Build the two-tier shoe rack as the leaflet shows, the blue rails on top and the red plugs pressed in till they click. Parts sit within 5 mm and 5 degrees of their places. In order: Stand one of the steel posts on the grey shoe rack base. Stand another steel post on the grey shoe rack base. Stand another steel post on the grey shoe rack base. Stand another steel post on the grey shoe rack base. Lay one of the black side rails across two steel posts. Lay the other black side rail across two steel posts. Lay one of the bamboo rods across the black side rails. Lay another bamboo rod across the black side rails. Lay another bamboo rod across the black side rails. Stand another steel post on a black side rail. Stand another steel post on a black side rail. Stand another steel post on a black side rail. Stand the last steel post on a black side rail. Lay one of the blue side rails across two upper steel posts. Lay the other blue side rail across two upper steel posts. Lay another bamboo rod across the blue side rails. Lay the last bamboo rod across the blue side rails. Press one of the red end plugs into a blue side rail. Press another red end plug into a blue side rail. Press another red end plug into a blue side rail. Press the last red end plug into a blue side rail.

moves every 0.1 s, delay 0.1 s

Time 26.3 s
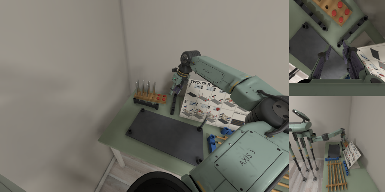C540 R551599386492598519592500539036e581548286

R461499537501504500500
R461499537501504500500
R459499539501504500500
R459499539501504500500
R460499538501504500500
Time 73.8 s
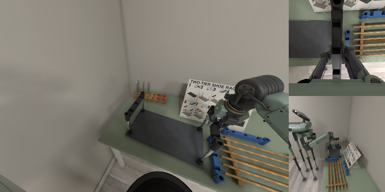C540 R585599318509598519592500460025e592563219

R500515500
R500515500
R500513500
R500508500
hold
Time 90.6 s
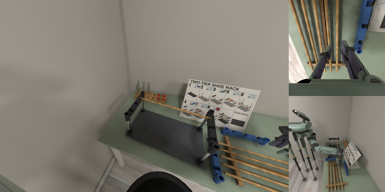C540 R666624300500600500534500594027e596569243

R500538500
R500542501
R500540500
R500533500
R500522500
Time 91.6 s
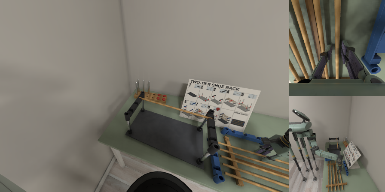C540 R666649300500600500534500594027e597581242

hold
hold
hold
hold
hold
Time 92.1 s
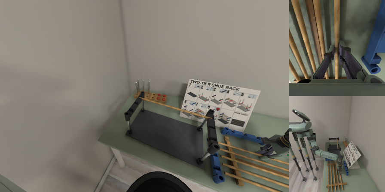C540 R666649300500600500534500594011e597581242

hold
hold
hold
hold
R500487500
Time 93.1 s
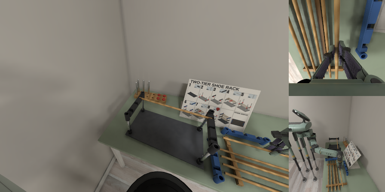C540 R666630300501600500535500594010e597574242

R495444502
R489447503500501501500
R479451506
R470458508
R460468511
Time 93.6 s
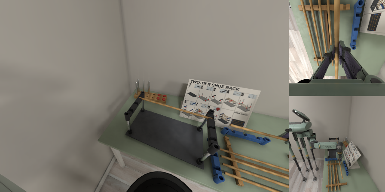C540 R660603302500600500536500593010e595560242

R454476512
R448484514500501501500
R447489514
R447491515500501501500
R447491515
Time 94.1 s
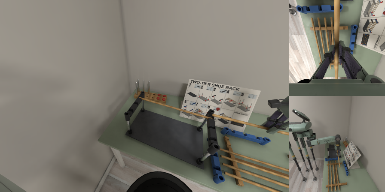C540 R638593308501600500537500593010e592552232

R446491515
R447491514
R447491515500501501500
R447491515
R445491516
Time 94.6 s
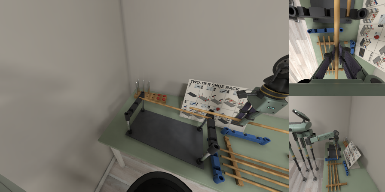C540 R607587316501600500538500592010e589546230

R447491515e500495511
R446491515500501501500e503500515
R446491515
R447494516
R447496517
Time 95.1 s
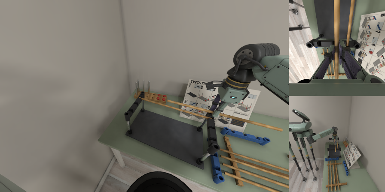C540 R579583324501600500539500592010e589543236

R447501517
R447507517501501501500e502505531
R449514518e504511535
R451519519e500505535
R456523518e500508537
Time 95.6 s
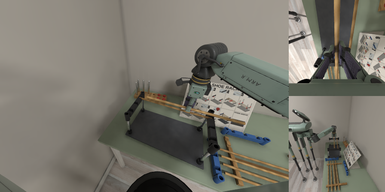C540 R552586333501600500540500592010e588542250

R460524517500501501500e502517537
R471521513e501515529
R480515509
R489508504
hold
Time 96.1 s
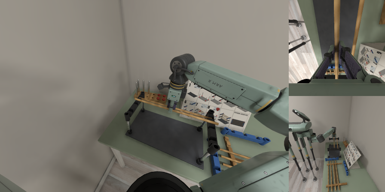C540 R536596340500600500541500591010e588546266

hold
hold
hold
R499505501501500501500
R499511501501500502500
R499513500501500502500
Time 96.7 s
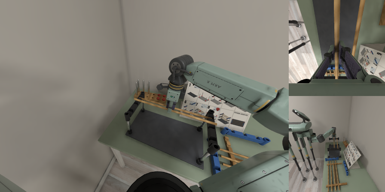C540 R536597340499600500541500591010e588547267

R500512500
R502509499
R503508499
R502508499
R500509500499500498500
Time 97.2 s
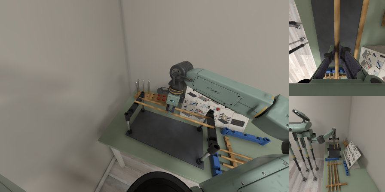C540 R536603340498600501541500591010e590550266

R499509500
R499508500499500498500
hold
hold
R500501500
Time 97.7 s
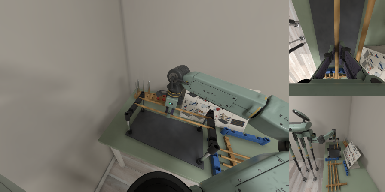C540 R536607340500600500541500591010e590551267

hold
R500501500500500500517
hold
hold
hold
hold
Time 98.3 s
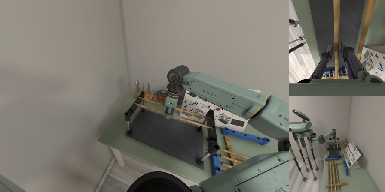C540 R536607340500600500541500591022e590551267

hold
R500497500
R500486500
R500473500
R502459500
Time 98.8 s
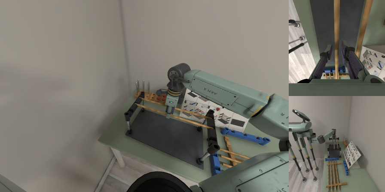C540 R536604340500600500541500591027e589550267

R506449499500499500500
R516449494
R528459489
R542476484
R550494481500499500500
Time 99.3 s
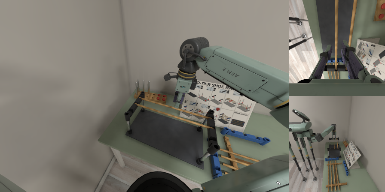C540 R544581337500600500540500592027e587542262

R553508479
R552514480499499500500
R552517480e504510464
R552517480e499501463
R552516480500499499500e500506467
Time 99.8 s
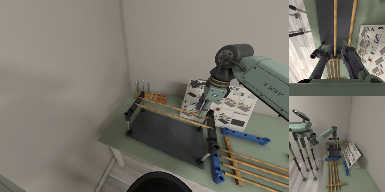C540 R571585326499600500539500592027e592550244

R553517479e501512471
R551517480e497503473
R551516480e496501476
R552516480500499499500e498506481
R552517481
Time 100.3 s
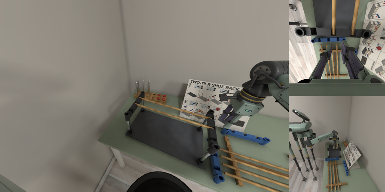C540 R598594315499600500538500593027e591552229

R551517481
R552516480
R552517479500499499500
R552517480
R552517480
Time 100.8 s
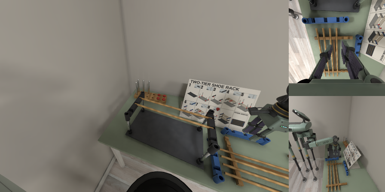C540 R625603305499600500536500593027e592559223

R551516481
R550516482500499499500
R550518482
R548521483500499499500
R542523485
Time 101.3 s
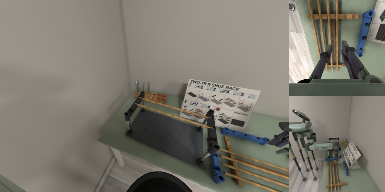C540 R652611294499600500535500594027e594564226

R529524490
R517523494
R507517499
R502510501
R500506502
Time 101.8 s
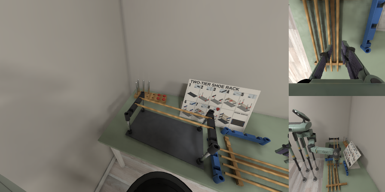C540 R663622290499600500535500594027e595570231

R500505500
R500503500
hold
hold
hold
R500511500
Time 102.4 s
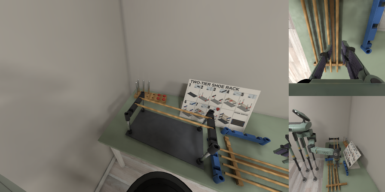C540 R663624290500600500535500594027e595571231

R500524500
R500537500
R500543501
R500541500
R500532500
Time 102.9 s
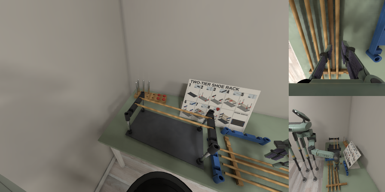C540 R663639291500600500535500594027e596578230

R500523500
R500516500
R500508500
hold
R500500500
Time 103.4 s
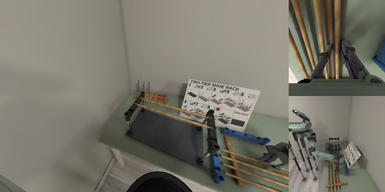C540 R663649291500600500535500594027e596583230

R500500500500500500473
hold
hold
hold
hold
hold
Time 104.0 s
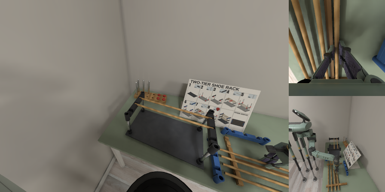C540 R663649291500600500535500594011e596583230

hold
hold
hold
hold
R500487500
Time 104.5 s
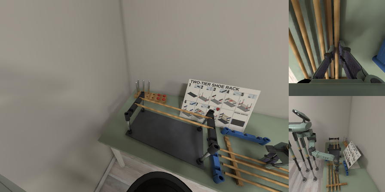C540 R663649291500600500535500594010e596583230

R500473500
R500457500
R500449500
R500444500
R499443500500501500500
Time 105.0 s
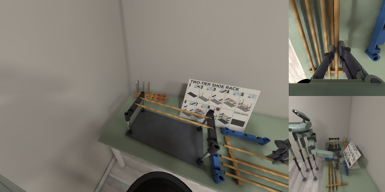C540 R663633291500600500535500594010e596575230

R495445501
R489447503
R478451505
R468457507500501501500
R458468509500501501500
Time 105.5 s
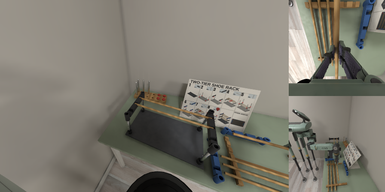C540 R660607291501600500536499593010e594561230

R451477511
R447485511
R445489512500501501500
R446491511
R445491512
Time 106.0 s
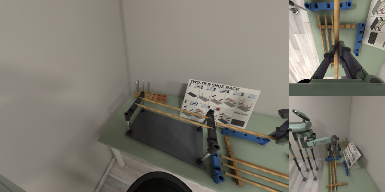C540 R633593297501600500537499593010e590554221

R445491512
R446492512500501502500
R445491512
R445491512
R444491512
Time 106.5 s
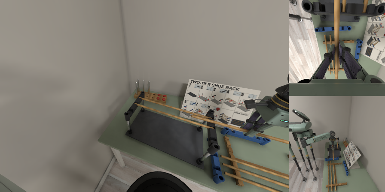C540 R608589303501600500538500592010e587549217

R444491513500501501500
R445491513
R444491513e502493516
R445493513e507501522
R445496514500501501500e506498526
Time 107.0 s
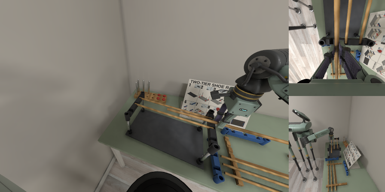C540 R577583309501600500539500592010e586543222

R446502515e503494528
R445507516e506500535
R448513517e507503538
R450519518
R454524518501501501500e503505541
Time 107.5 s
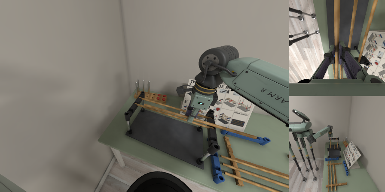C540 R549585317501600499540500592010e589542239

R459525517501501501500e504513542
R469522514e502511534
R478516510
R489508505
hold
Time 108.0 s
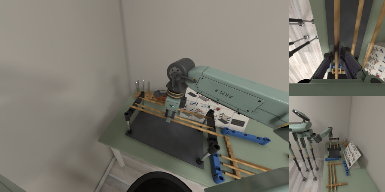C540 R530596325500600500541500591010e589544257

hold
hold
R499505501501500502500
R498511501501500503500
R499513500
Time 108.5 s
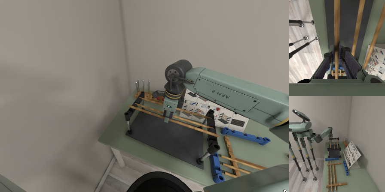C540 R529597325499600501541500591010e589545258

R500512500
R502510499
R503508499
R503508499500500499500
R500508500500500498500
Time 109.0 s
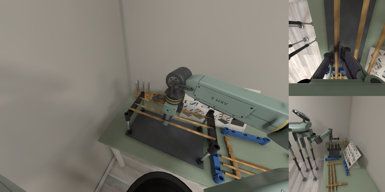C540 R529603325497600501541500591010e591548257

R499509500499500498500
R499508500
R499505500
hold
R500502500500500500500
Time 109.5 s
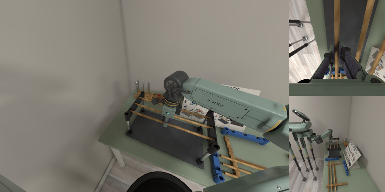C540 R529607325500600500541500591010e591548259

R500502500
R500500500
hold
hold
hold
R500500500500500500517
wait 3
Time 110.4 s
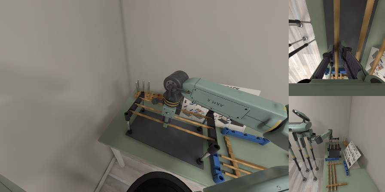C540 R529606325500600500541500591019e591548258

hold
hold
hold
R500491501
R499480502500501500500
R493474516501504501500e495494515
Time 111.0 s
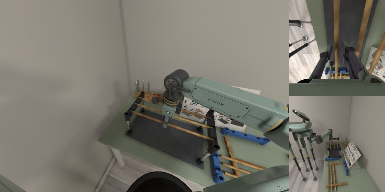C540 R529605325500600500541500591028e590548258

R485476533502508503500e494503535
R480482546502510504500e490502545
R478488549502510504508
R477491551502510504500
R477493551503510504500e483508545
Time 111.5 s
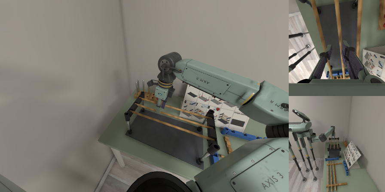C540 R522595342495600503552500585028e586546274

R478494551504510504500e483513543
R478494552504511504500e479507540
R478494552504511503500
R477495552504510503500
R478497552505510503500
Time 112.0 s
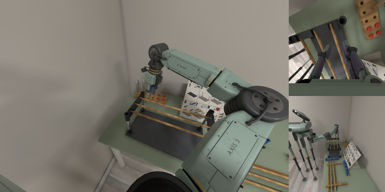C540 R509590371489599509569501573036e575548296

R478498552505510503500
R478500553505511503500
R479503552505511503500
R478505553505511503500
R479508552505510502500
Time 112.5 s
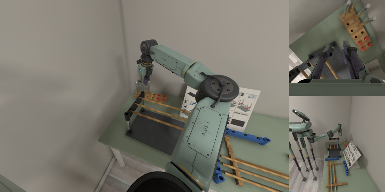C540 R498590398486597518581501559036e559549313

R479510553506510502500
R480511551506510502500
R481511550506510502500
R482512547505510501500
R486510538504508501500
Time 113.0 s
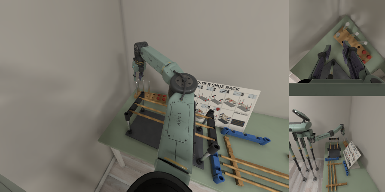C540 R487595424486595527590501544036e537554327

R490509528504506501500
R495508516
R499508507
R500506502
R501505501
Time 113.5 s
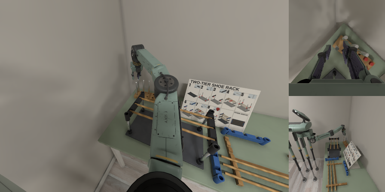C540 R483600434487594531593500538036e523558332

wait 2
R500500500
hold
R500501500
R500511500
R501524500
